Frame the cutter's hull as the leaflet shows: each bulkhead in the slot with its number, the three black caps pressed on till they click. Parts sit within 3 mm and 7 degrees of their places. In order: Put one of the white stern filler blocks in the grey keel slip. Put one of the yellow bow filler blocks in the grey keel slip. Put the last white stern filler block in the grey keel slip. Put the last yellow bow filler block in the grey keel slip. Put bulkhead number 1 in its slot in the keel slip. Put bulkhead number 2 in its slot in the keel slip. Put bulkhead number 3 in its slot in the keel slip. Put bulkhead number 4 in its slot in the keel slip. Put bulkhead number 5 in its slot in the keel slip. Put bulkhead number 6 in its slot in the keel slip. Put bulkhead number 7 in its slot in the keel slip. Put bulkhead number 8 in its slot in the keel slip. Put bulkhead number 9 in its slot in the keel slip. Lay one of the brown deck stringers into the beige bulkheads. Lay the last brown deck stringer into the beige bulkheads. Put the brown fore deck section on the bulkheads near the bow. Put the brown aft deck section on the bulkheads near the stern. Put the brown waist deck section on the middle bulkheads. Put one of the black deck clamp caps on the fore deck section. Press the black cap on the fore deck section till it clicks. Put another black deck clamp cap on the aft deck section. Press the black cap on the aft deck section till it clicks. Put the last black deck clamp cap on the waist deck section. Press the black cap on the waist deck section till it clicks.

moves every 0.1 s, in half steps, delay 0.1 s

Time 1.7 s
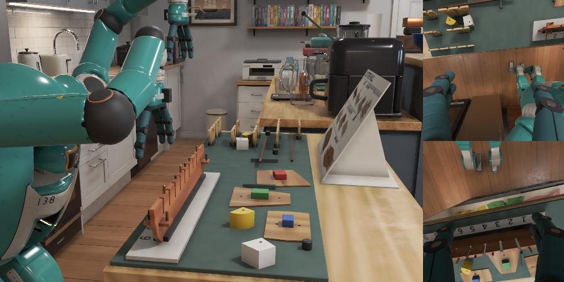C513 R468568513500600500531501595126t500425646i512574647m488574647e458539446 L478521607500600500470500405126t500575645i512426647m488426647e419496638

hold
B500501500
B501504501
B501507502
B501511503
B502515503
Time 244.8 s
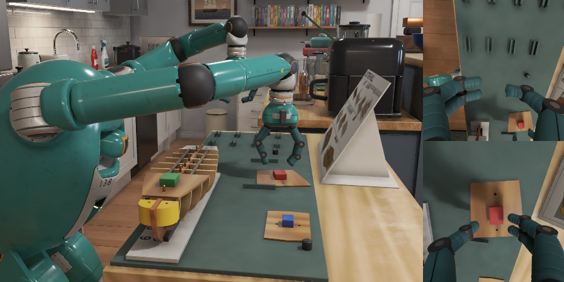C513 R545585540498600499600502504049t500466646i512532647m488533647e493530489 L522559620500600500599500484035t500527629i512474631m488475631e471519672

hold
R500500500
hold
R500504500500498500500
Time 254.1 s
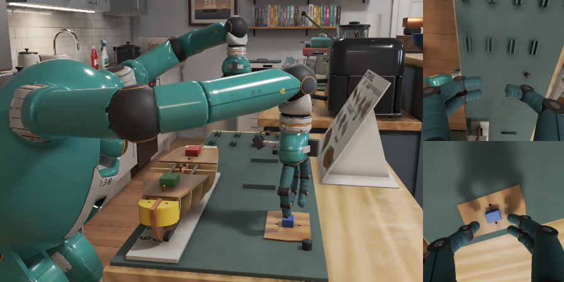C513 R541587464498600500542501591047t500467645i512532647m488532646e473535437 L522559619500600500599500484035t500527629i512474631m488475631e471519672

R500526500m500497500
R500530500t500504500i500495500m500496500e501506499
R500526500t500508500i500492500m500492500
R500514500500500500500t500511500i500488500m500489500
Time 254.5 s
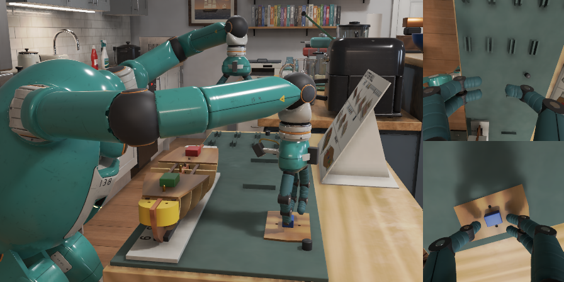C513 R541591464498600499542501591042t500470645i512529647m488529646e473537436 L522559619500600500599500484035t500527629i512474631m488475631e471519672

R500504500t500501500i500499500m500499500
Rt500505499i500496499m500496499
Rt500499500i500499500m500496500
Rt500499500i500499500m500496500
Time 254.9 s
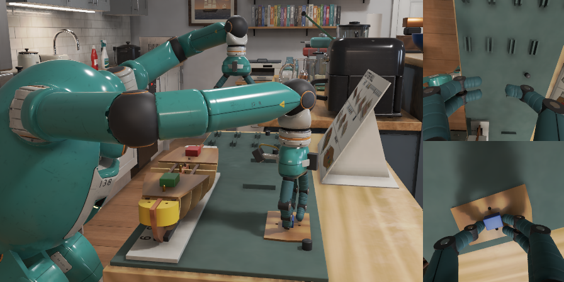C513 R540593464498600499542501591030t500476645i512523647m488523646e473538436 L522559619500600500599500484035t500527629i512474631m488475631e471519672

Rt500498501i500501501m500497501
Rt500501500i500498500m500501500
Rt500507498i500494498m500497499
Rt500513496i500490497m500493497
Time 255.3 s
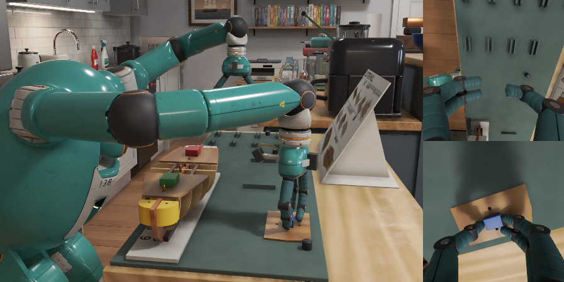C513 R540593464498600499542501591027t500476645i512522647m488520646e473538436 L522559619500600500599500484035t500527629i512474631m488475631e471519672

Rt500513496i500490497m500491497
Ri500489497
hold
Ri500487496m500498500
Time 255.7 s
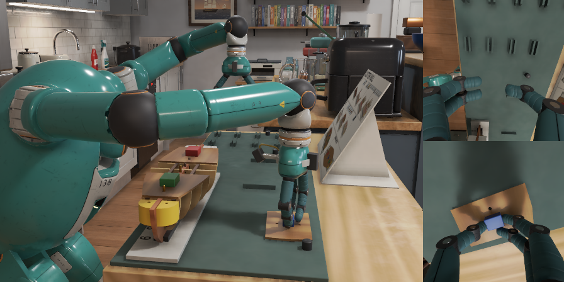C513 R540593464498600499542501591018t500481644i512521647m488512643e473538436 L522559619500600500599500484035t500527629i512474631m488475631e471519672

R500498500
R500486500
R499468501500498500500
R486444508500488500500
R467426515500474500500
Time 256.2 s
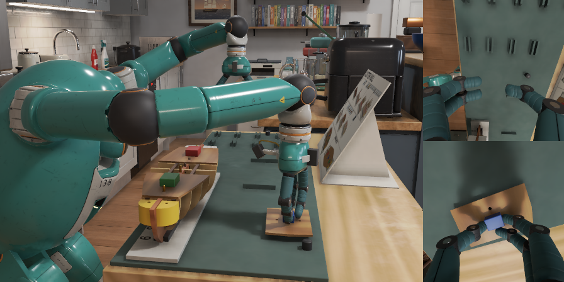C513 R540590464498600500542501591018t500481644i512521647m488510644e473536436 L522559619500600500599500484035t500527629i512474631m488475631e471519672

R450422523500458500500
R436428529500446500500
R432436533500442500500e472470480
R432444533501442501500e473470484
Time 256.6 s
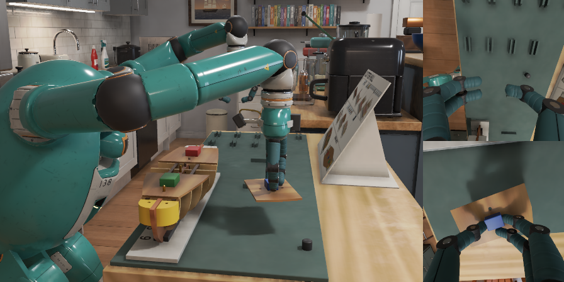C513 R530574469499600499514501599017t500481644i512521647m488510644e468530433 L522559619500600500599500484035t500527629i512474631m488475631e471519672

R440458527500450503500
R453476520500462503500
R469486516501472501500
R474492514501476501500
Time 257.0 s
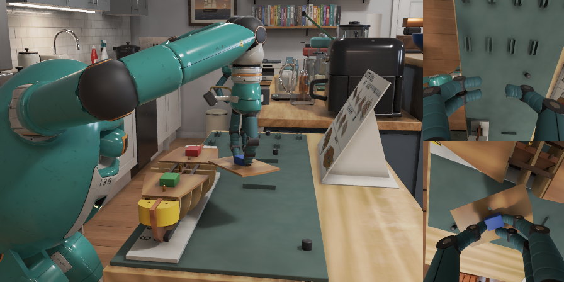C513 R518564475499600499477501597017t500481644i512521647m488510644e463525430 L522559620500600500599500484035t500527629i512474631m488475631e471518672

R459492520501466501500
R439490529500450500500
R422492537500434500500
R413494542501426501500i500486496m500499500e480492488
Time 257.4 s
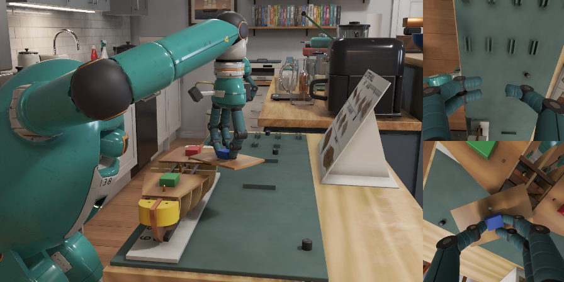C513 R508562480499600499451500587017t500481644i512521647m488510644e461525428 L522559619500600500599500484035t500527629i512474631m488475631e471518672

R414498541501428501500e483490491 Le497498500
R423502535500436500500
R449512525501456501500
R474522514500478503500
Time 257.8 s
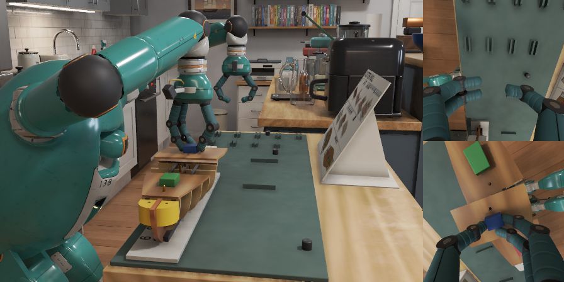C513 R490562488500600499414500551017t500481644i512522647m488510644e457523426 L522559620500600500599500484035t500527629i512474631m488475631e471518672

R491514506501492501500
R499506501501498501500
hold
hold
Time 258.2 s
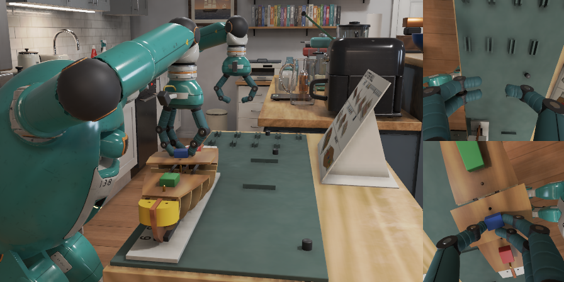C513 R487565490499600499409499541017t500481644i512522647m488510644e457525425 L522559619500600500599500484035t500527629i512474631m488475631e471518672

R504502499499504504500
R506506497497506508500
R504508499498506507500
R501508499
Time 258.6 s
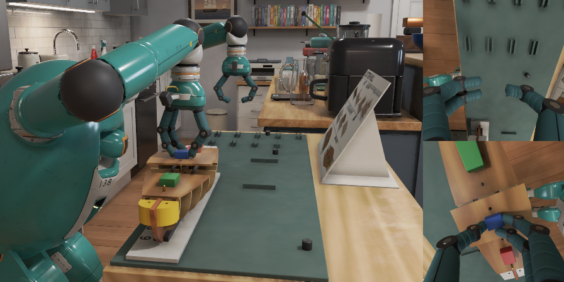C513 R487566490495600499410496543017t500481644i512522647m488510644e458525426 L522559619500600500599500484035t500527629i512474631m488475631e471518672

R500506500t500509498i500485495
R499506499
R500508500
R500510500t500510497i500484495m500499500
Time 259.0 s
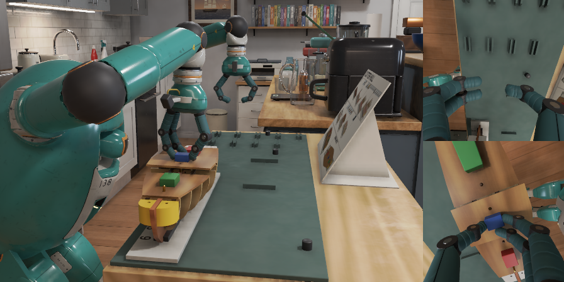C513 R488567490494600499411495545017t500481645i512521647m488510644e459526426 L522559619500600500599500484035t500527629i512474631m488475631e471518672

R500510500
R500508500
R500508500t500509497i500487496m500501500
R500508500t500508497
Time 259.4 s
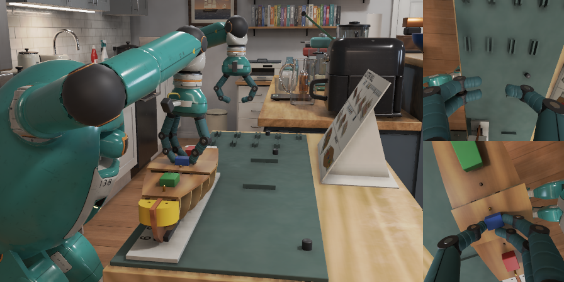C513 R488569490494600499411495545017t500481645i512521647m488509644e459527426 L522559619500600500599500484035t500527629i512474631m488475631e471518672

R500506500t500507498i500488497
R500506500i500487496m500501501
Ri500486496
hold
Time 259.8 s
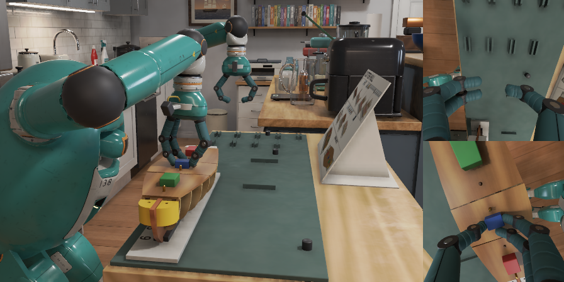C513 R488571490494600499411495545017t500481645i512522647m488510644e459527425 L522559619500600500599500484035t500527629i512474631m488475631e471518672

hold
Rt500503499i500494498
Rt500501500i500501500
Rt500499500i500502500m500502500
Rt500497500i500503500m500503500
Rt500496500i500503500m500505500
Rt500491500i500507500m500514502
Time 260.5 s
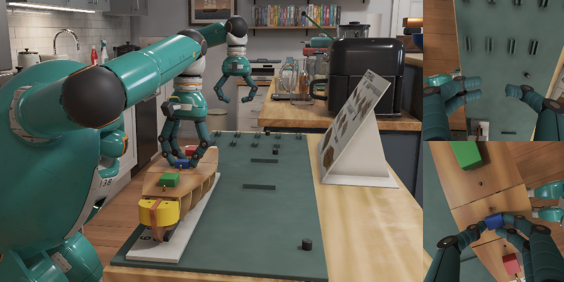C513 R488571490494600499411495545020t500480645i512524647m488511644e459527425 L522559619500600500599500484035t500527629i512474631m488475631e471518672

Rt500492500i500506499m500519502
Rt500492500i500503499m500516502
Rt500495500m500508501
hold
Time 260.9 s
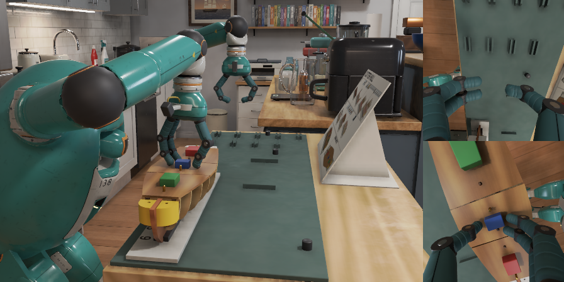C513 R488571490494600499411495545039t500471645i512530647m488526646e459527425 L522559619500600500599500484035t500527629i512474631m488475631e471518672

R500490500t500498500
R500474500
R512462489499514499500t500502500i500498500m500499500
R532458472499540499500t500507499i500495499m500496499
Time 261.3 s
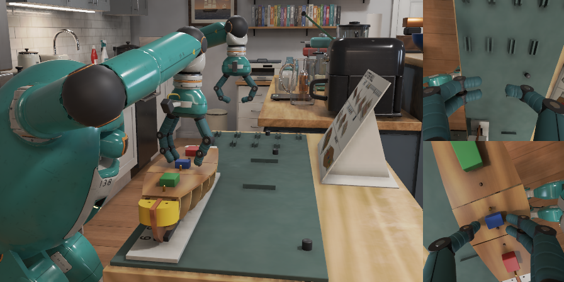C513 R488568490494600499411495545044t500468645i512529646m488529646e459526426 L522559619500600500599500484035t500527629i512474631m488475631e471518672

R549468456499566499500t500502500i500498500m500499500
R562488446497580497500t500509498i500493499m500493499e486488494
R560504447496578499500t500498501i500501501m500501501
R547510460496562499500
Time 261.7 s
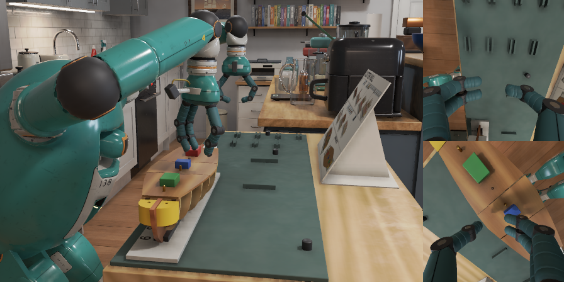C513 R497562481495600499438498579036t500473645i512526646m488526646e456524425 L522559619500600500599500484035t500527629i512474631m488475631e471518672

R534510470497544497500t500496501
R524508479499530499500i500502500
R529512475499538499500t500501500m500501500
R545520463499558499500t500501500m500499500
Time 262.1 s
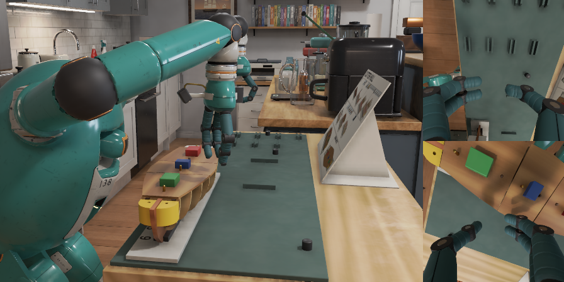C513 R506564474495600499471500596039t500471645i512527647m488527647e456524425 L522559619500600500599500484035t500527629i512474631m488475631e471518672

R557528450497574497500i500499500
R566534442497584497500e510508504
R569536439497590497500t500502500i500498500m500498500e511510506
R572538439499592496500t500506499i500496499m500496499e518512510
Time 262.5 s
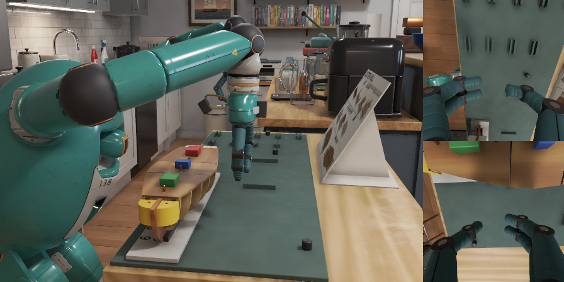C513 R517570463496600499523502597037t500472645i512527647m488527647e458526425 L522559619500600500599500484035t500527629i512474631m488475631e471518672

R570542440499592496500t500502500i500498500m500498500
R570538440497590497500i500499500m500499500
R568538440499588499500
R566538445500586497500
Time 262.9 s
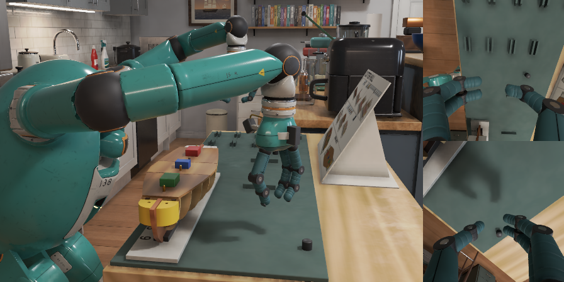C513 R532578450497600499580503560032t500475645i512525646m488524646e464530429 L522559619500600500599500484035t500527629i512474631m488475631e471518672

R552536456500568497500
R534532472497542497500
R517522486497522497500
R504510496
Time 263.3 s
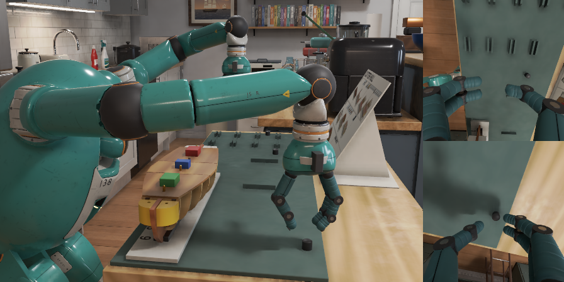C513 R543586440498600500599502513033t500475645i512525646m488524647e471534434 L522559619500600500599500484035t500527629i512474631m488475631e471518672

hold
R501500501
hold
hold
R500514500t500502500i500498500m500498500
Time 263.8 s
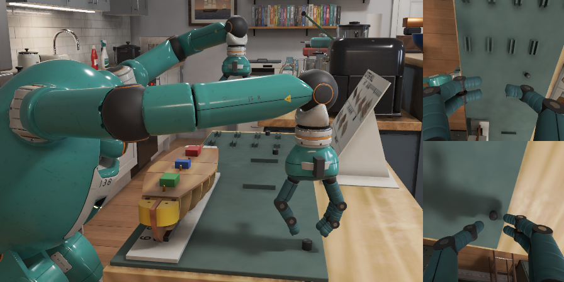C513 R544587439499600499600501510033t500475645i512525646m488524647e471535434 L522559619500600500599500484035t500527629i512474631m488475631e471518672

R500528500503498500500t500505499i500496499m500496499e500508497
R500532500t500505500i500495500m500495500e497506497
R500526500t500501500i500500501m500500501
R499516501t500502500i500498500m500498500
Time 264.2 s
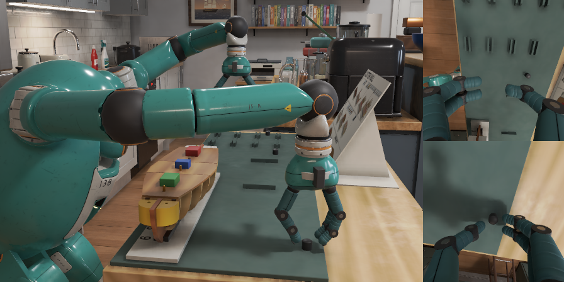C513 R544592439499600500599501510026t500478645i512522646m488522646e471536434 L522559619500600500599500484035t500527629i512474631m488475631e471518672

Rt500501500i500498500m500498500
Rt500503499
Rt500502500i500497500m500497500
Rt500504500i500495500m500495500
Rt500503501
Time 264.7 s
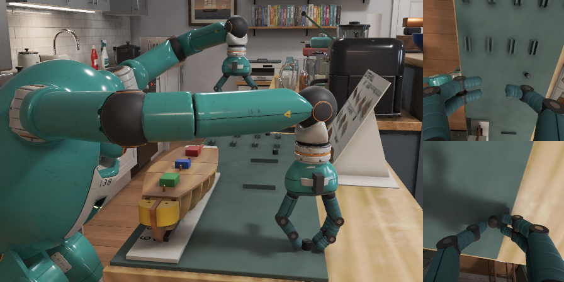C513 R544594440499600500599501511021t500481645i512519646m488519646e470537434 L522559619500600500599500484035t500527629i512474631m488475631e471518672

Rt500504501i500495500m500495500
Rt500502500i500499500m500499500
Rt500503499i500497499m500497499
Rt500506497i500495498m500495498
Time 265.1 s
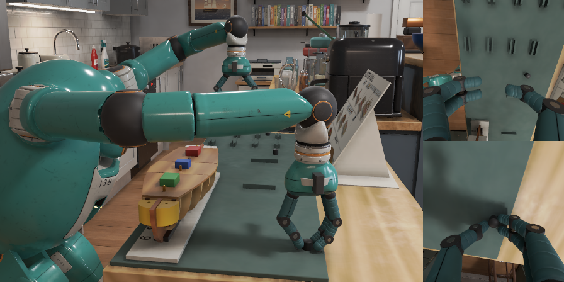C513 R544594440499600501599501511014t500484646i512515647m488514647e470537434 L522559619500600500599500484035t500527629i512474631m488475631e471518672

hold
Rt500505498i500494498
hold
R500498500
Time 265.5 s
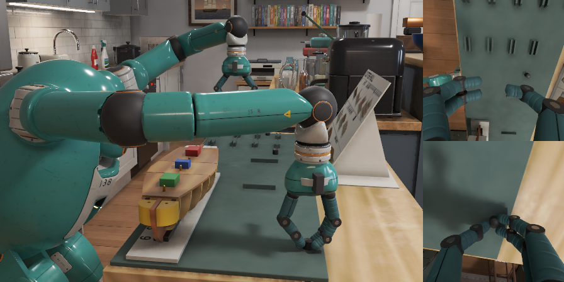C513 R544594440499600500599501511009t500486644i512515646m488510645e470537434 L522559619500600500599500484035t500527629i512474631m488475631e471518672

R500486500
R496470501t500503499
R473452504500502500500
R448442506500504500500
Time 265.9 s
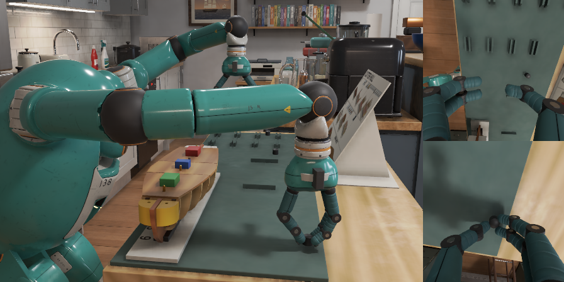C513 R544591440499600500599501511009t500486644i512515646m488510645e470536434 L522559619500600500599500484035t500527629i512474631m488475631e471518672

R428448509500504500500
R415456513
R411460514500504503500
R409460513
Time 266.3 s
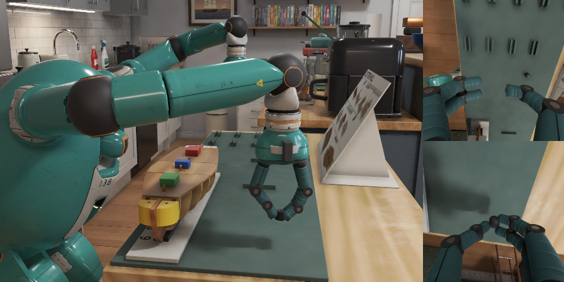C513 R529580442499600500600501508009t500486644i512515646m488510645e458530424 L522559619500600500599500484035t500527629i512474631m488475631e471518672

R409460513501504501500e428470469
R409460513
R408460514501504501500
R412464513
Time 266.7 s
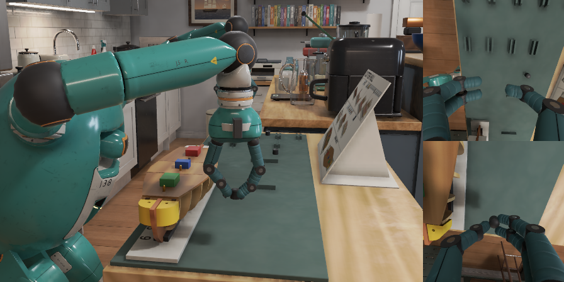C513 R509571445499600500600501505009t500486644i512515646m488510645e442525417 L522559619500600500599500484035t500527629i512474631m488475631e471518672

R428472511501502501500
R445480509500502503500
R462488506500502503500
R469490505
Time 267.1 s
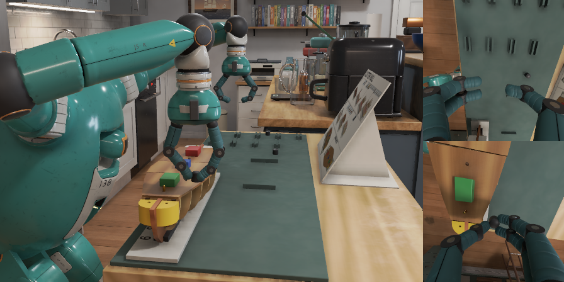C513 R493564448499600499600501503009t500486644i512515646m488510645e430522414 L522559619500600500599500484035t500527629i512474631m488475631e471518672

R460490505501502501500
R450488506
R459494506500502500500
R473502504
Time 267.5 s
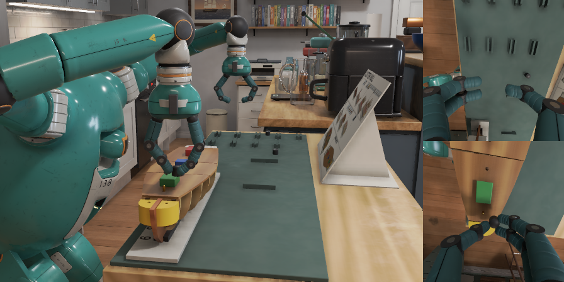C513 R484562449498600500600502502009t500486644i512515646m488510645e422520413 L522559619500600500599500484035t500527629i512474631m488475631e471518672

R484514501
R490522501
R496518501
hold
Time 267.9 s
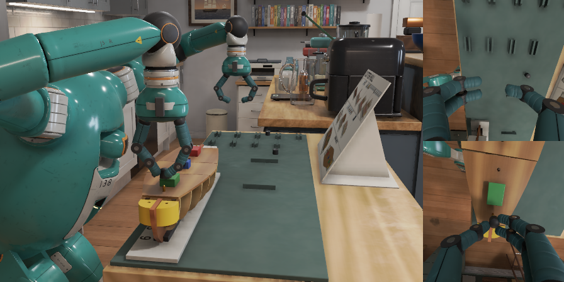C513 R480564450498600499600502502009t500486644i512515646m488510645e418520413 L522559619500600500599500484035t500527629i512474631m488475631e471518672

hold
hold
R500504500
R500506503
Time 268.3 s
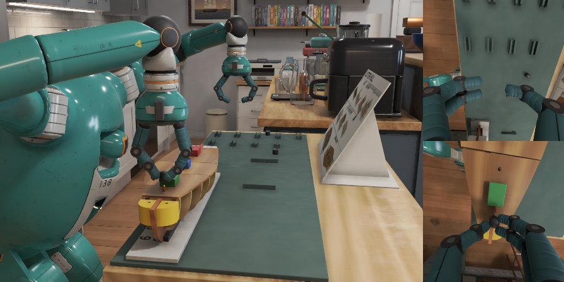C513 R480565450498600500600502501009t500486644i512515646m488510645e418520413 L522559619500600500599500484035t500527629i512474631m488475631e471518672

R500508503i500493497
R500506500
R500506500
R500508500
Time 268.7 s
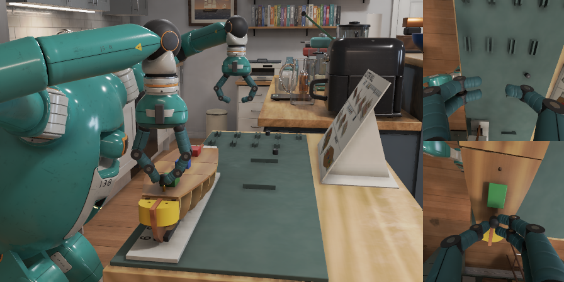C513 R480567450498600500600502501009t500486645i512514646m488510645e418521413 L522559619500600500599500484035t500527629i512474631m488475631e471518672

R500510500
R500510500
R500510500
R500508500
